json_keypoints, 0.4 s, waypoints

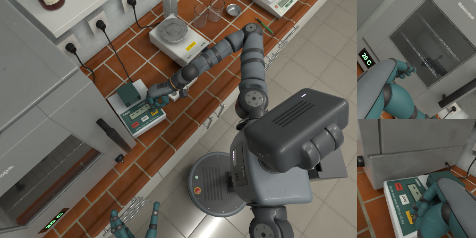R 390 -263 76, 22 44 -87, 98 -14 17, 0, tips 21 44 80, 18 47 124, 6 44 75, -10 40 66, -22 39 60. L 425 116 282, 15 -99 -1, -99 -15 -5, 96, tips 15 12 123, 21 -106 124, 4 -106 125, -13 -107 122, -28 -104 102. Camera 312 89 958, -2 -33 -94, -100 4 1
{"right": {"points": [364.1, -316.2, 180.3, 380.2, -262.0, 74.0, 399.7, -264.8, 77.4], "thumb": [20.8, 44.0, 80.2], "index": [17.6, 46.7, 124.2], "middle": [6.1, 43.9, 74.7], "ring": [-9.7, 40.2, 66.0], "little": [-22.4, 38.7, 60.0]}, "left": {"points": [407.1, 234.6, 283.6, 367.4, 107.5, 278.9, 482.0, 124.3, 285.0], "thumb": [15.0, 12.0, 123.1], "index": [21.1, -105.6, 124.2], "middle": [4.0, -106.2, 125.3], "ring": [-12.6, -106.9, 121.5], "little": [-28.1, -104.4, 102.2]}}

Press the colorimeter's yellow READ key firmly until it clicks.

{"right": {"points": [363.6, -315.9, 164.6, 380.5, -262.3, 58.1, 399.9, -265.1, 61.6], "thumb": [21.1, 44.1, 80.1], "index": [17.0, 48.4, 125.2], "middle": [6.1, 43.4, 75.4], "ring": [-9.7, 40.2, 65.9], "little": [-22.3, 38.9, 60.1]}, "left": {"points": [407.1, 234.6, 283.7, 367.4, 107.4, 278.9, 482.0, 124.3, 285.2]}}
